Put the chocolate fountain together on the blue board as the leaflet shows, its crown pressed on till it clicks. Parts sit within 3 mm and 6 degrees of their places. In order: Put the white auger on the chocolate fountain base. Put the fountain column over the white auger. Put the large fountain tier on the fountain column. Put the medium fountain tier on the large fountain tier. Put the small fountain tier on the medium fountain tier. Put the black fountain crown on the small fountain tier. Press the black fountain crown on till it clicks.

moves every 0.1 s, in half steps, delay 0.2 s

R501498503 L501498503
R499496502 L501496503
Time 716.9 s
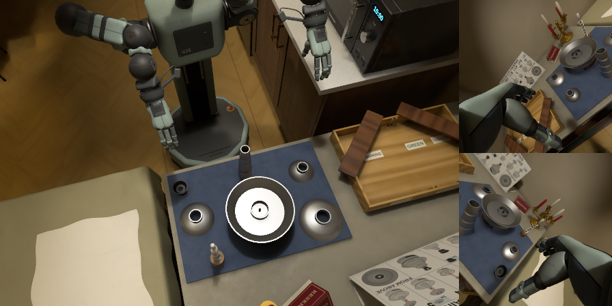C562 R449699373500600500534500406080t513490603i518589604m503590605r489590602e386649436 L553684419500600500467500595081t513510603i518411604m503411605r489410602e497639485

R499488502e501490498 L499488502e502490497
R499474502e502476497 L498476503e501476498
R501464503e502464497 L499464504e501464498
R499456504e503458499 L499454504e504460498
R499446504e506456502 L501446503e507458500
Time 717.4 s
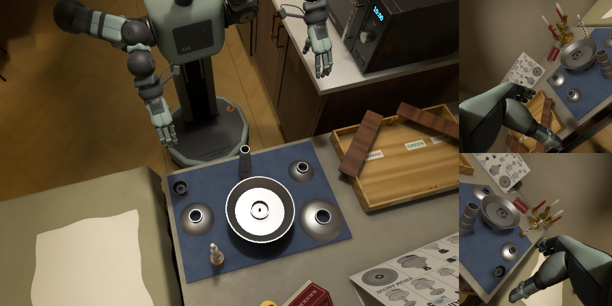C562 R449694373500600500534500406080t513490603i518589604m503590605r489590602e386645436 L553679419500600500467500595081t513510603i518411604m503411605r489410602e497634486

R501450503e504458501 L501452503e506460499
R501458503e504460498 L499458502e504460498
R499460502e502460497 L499460502e502460497
R499458502e502460497 L499458502e504460498
R499456502e503460499 L501458503e504460498
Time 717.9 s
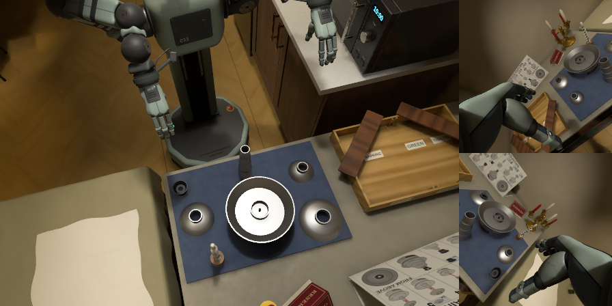C562 R449682373500600500534500406080t513490603i518589604m503590605r489590602e386633436 L553666419500600500467500595081t513510603i518411604m503411605r489410602e497622486

R501460503e501460498 L501460503e502460497
R501460503e502460497 L501460503e502460497
R501458503e502460497 L501458503e502460497
R498458503e501460498 L501458503e502460497
R498456503e501460498 L499458504e503460499
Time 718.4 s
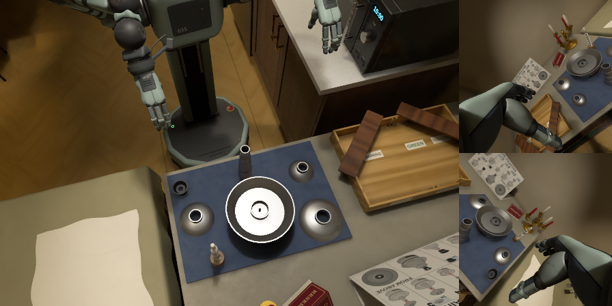C562 R449670373500600500534500406080t513490603i518589604m503590605r489590602e386622436 L553655419500600500467500595081t513510603i518411604m503411605r489410602e497611486

R501458503e504460498 L498460503e501460498
R501458503e504460498 L499458502e502460497
R501460503e502460497 L501458503e502460497
R499460502e502460497 L501460503e502460497
R499464502e501462496 L501464503e501460496
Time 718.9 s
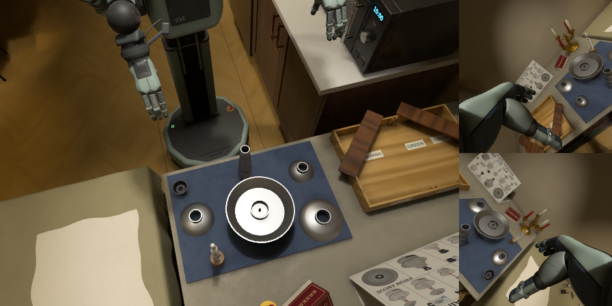C562 R449659373500600500534500406080t513490603i518589604m503590605r489590602e386610436 L553644419500600500467500595081t513510603i518411604m503411605r489410602e497600486

R499474504e499468494 L499474502e499466494
R499486504e501482496 L498486503e499482494
hold
hold
hold
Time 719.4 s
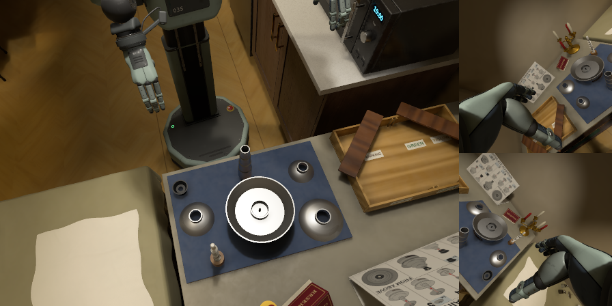C562 R449654374500600500534500406080t513490603i518589604m503590605r489590602e385604436 L553638419500600500467500595081t513510603i518411604m503411605r489410602e497593485

L501498503
hold
Le506498506
Le508492517
Le512488525
Le512490522
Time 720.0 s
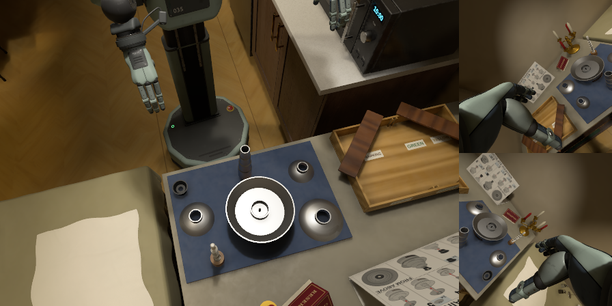C562 R449654373500600500534500406080t513490603i518589604m503590605r489590602e386604436 L553638419500600500467500595081t513510603i518411604m503411605r489410602e497592487

hold
hold
hold
hold
B506500498
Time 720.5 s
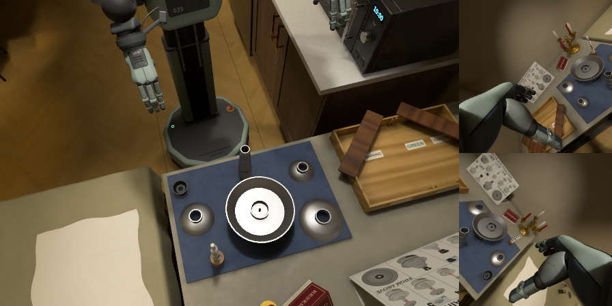C562 R449653373500600500534500406080t513490603i518589604m503590605r489590602e386604436 L553638419500600500467500595081t513510603i518411604m503411605r489410602e498591490

B515501495
B526501492
B535501489
L504504491 B543501486
B547501485
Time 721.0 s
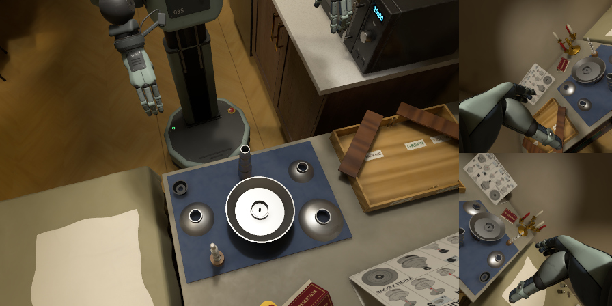C562 R448653369500600499532499405080t513490603i518589604m503590605r489590602e387604431 L554637414500600500469500595081t513510603i518411604m503411605r489410602e501591484

B549501485
B548501485
B545501485
B539501487
B532501490
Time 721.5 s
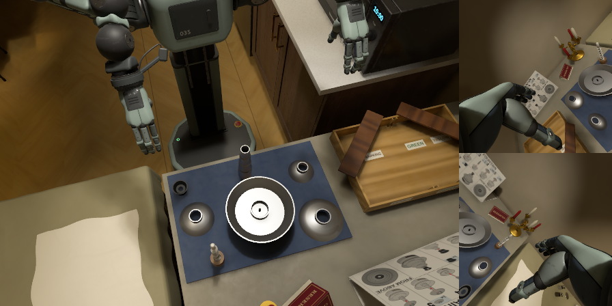C562 R450654342500600500526500404080t513490603i518589604m503590605r489590602e391604407 L557638379500600500474500597081t513510603i518411604m503411605r489410602e508591453

B523501493
B512501496
R499496509
hold
hold
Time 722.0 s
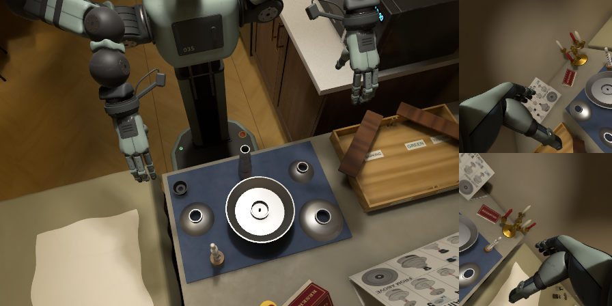C562 R449654329500600500524500403080t513490603i518589604m503590605r489590602e392604399 L558638363500600501477499597081t513510603i518411604m503411605r489410602e510591442

hold
hold
hold
hold
hold
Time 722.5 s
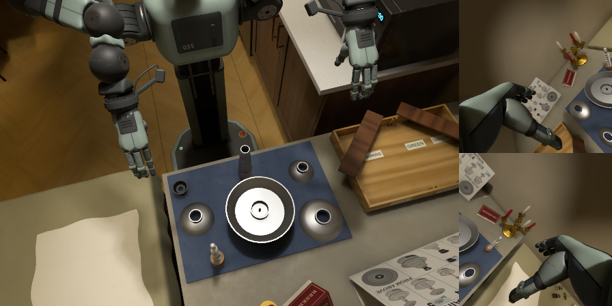C562 R449653331500600500524500403080t513490603i518589604m503590605r489590602e393604399 L558638365500600500477500597081t513510603i518411604m503411605r489410602e511591441

hold
hold
R510516492500498500500t500503501i500497501m500497500r500497500
R520536480500496500500t500507501i500493501m500493500r500493500
R530554469500494500500t500510501i500490501m500490500r500490500
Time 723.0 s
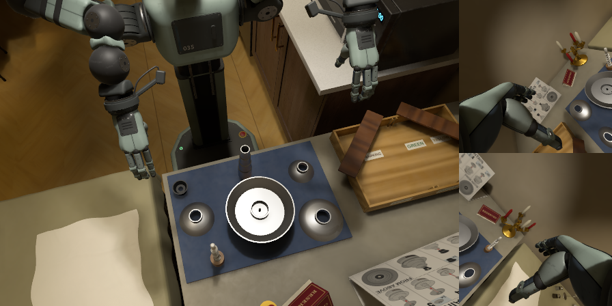C562 R449653331500600500524500403080t513490603i518589604m503590605r489590602e393604399 L558638365500600500477500597081t513510603i518411604m503411605r489410602e510591442

R535566465500490500500t500510500i500490500m500489500r500490500
R540574461500490500500t500510500i500491500m500489500r500490500
R542578461498490499500t500510500i500490500m500489500r500490500
R543580459498488499500t500506500i500497500m500498500r500494500
R542580458500488500500t501523497i500488499m500494499r500495500
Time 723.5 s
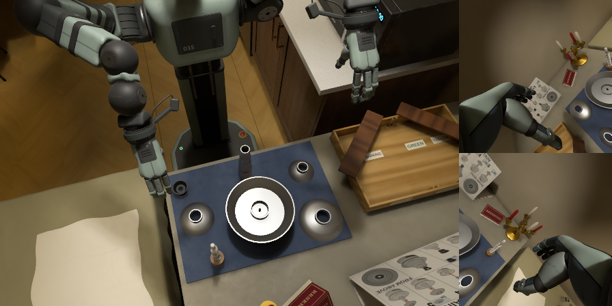C562 R457669321500600500530500405060t513503605i518575605m503576605r490576602e399609390 L558638364500600500477500597081t513510603i518411604m503411605r489410602e511591442

R543580456500490500500t500501500i500499500m500498500r500499500
R544582457498490499500t500506500i500496500m500496500r500498500
R543580459498490499500t500493500i500502500m500499500
R541578460500490500500t500496500
R537570465500490500500
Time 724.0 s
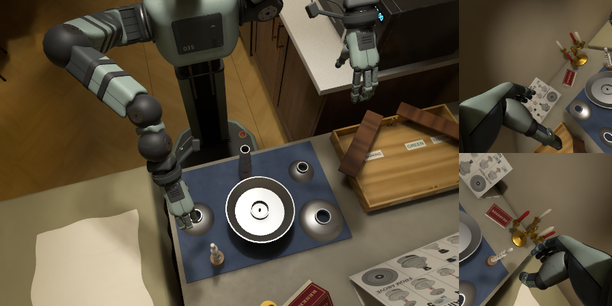C562 R470693307500600500541500409038t513516604i518566605m503568605r490569602e414625376 L558638365500600500477500597081t513510603i518411604m503411605r489410602e510591442

R532560469498492499500
R521542478498494499500
R515526488498496499500
R506512494
R503506499
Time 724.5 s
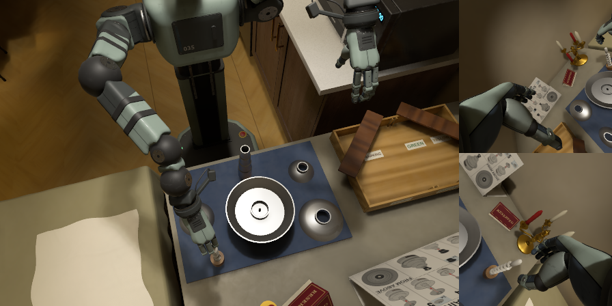C562 R478710298500600500547500412043t513512604i518567605m503568605r490568602e424637371 L558638365500600500477500597081t513510603i518411604m503411605r489410602e510591442

hold
hold
hold
L499500502
hold
R497496505
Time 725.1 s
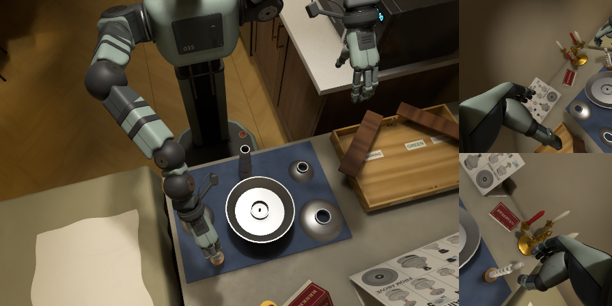C562 R479711297500600500548500412043t513512604i518567605m503568605r490568602e425639370 L558638365500600500477500597081t513510603i518411604m503411605r489410602e510591442

hold
hold
R498498503
hold
R499502502t500501500i500498500m500499500r500498500
R500518500t500504500
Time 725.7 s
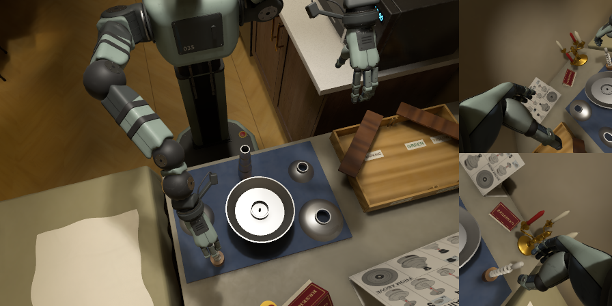C562 R479711298500600500548500412043t513512604i518567605m503568605r490568602e424638371 L558638365500600500477500597081t513510603i518411604m503411605r489410602e510591442

R502536497t501513499i500493500m500497500
R503550495t500501500i500499500m500500501
R504560493t500497500i500501500m500499500
R502558497i500503500e513554492
R500550500
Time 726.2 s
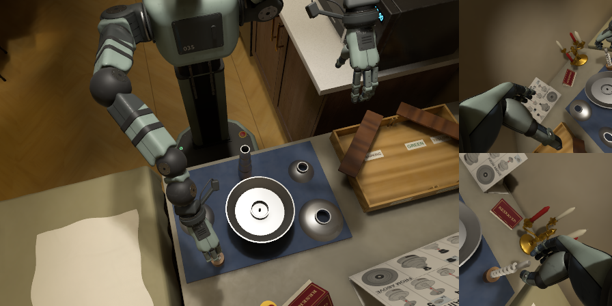C562 R480721296500600500548500412036t513516604i518564605m503566605r490567602e427646369 L558638365500600500477500597081t513510603i518411604m503411605r489410602e510591442

R498540503
R499530504
R498516503
hold
hold
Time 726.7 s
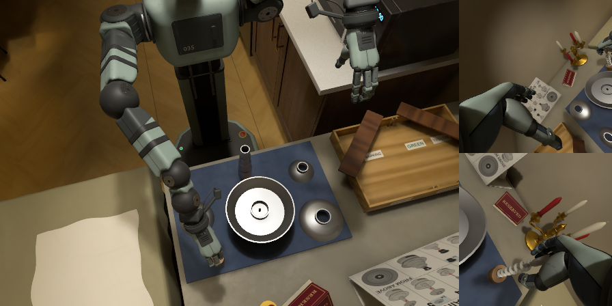C562 R480732296500600500548500412039t513513604i518565605m503565605r490566602e428653368 L558638365500600500477500597081t513510603i518411604m503411605r489410602e510591442

hold
Rt500504500i500496500m500497500r500496500
Rt500505500i500495500m500495500r500495500
Rt500505500i500495500r500495500
Rt500504500i500495500m500496500r500495500
Rt500504500i500495500m500496500r500495500
Ri500495500m500496500r500495500
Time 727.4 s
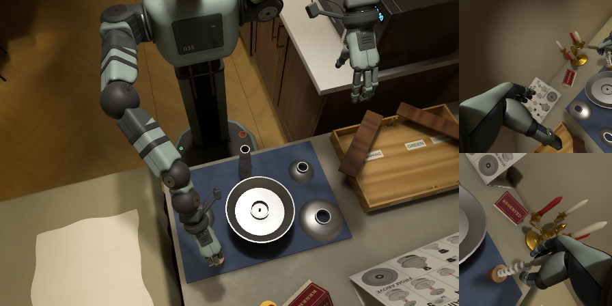C562 R480732296500600500548500412030t513518604i518560605m504561605r490561602e428653368 L558638365500600500477500597081t513510603i518411604m503411605r489410602e510591442

Rt500504500i500495500m500496500r500495500
Rt500504500i500495500m500496500r500495500
Rt500504500i500495500m500496500r500495500
Rt500502500m500496500r500494500
Rt500499500i500500499m500496500r500494500
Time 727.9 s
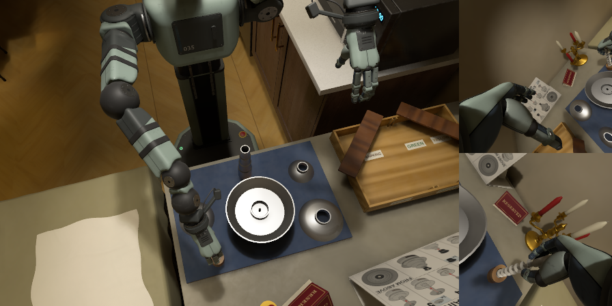C562 R480732296500600500548500412018t513523605i518553606m504555605r490553602e428653368 L558638365500600500477500597081t513510603i518411604m503411605r489410602e510591442

Rm500496500r500494500
Rm500495500r500494500
Rt500503499i500499500m500501500r500499500
Rt500508499i500497500m500501500
Rt500507499i500498500
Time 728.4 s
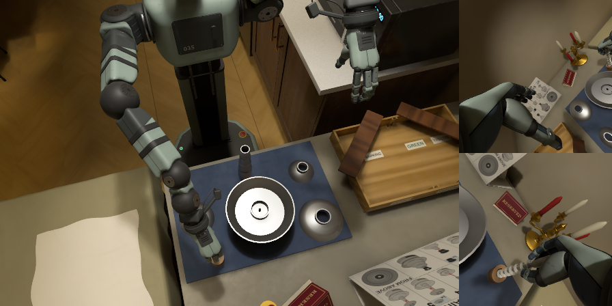C562 R480732296500600500548500412017t513521605i518553605m503550605r490545603e428653368 L558638365500600500477500597081t513510603i518411604m503411605r489410602e510591442

Rt500505499m500498499
Ri500497499
Ri500496499m500497499
hold
Rt500505499
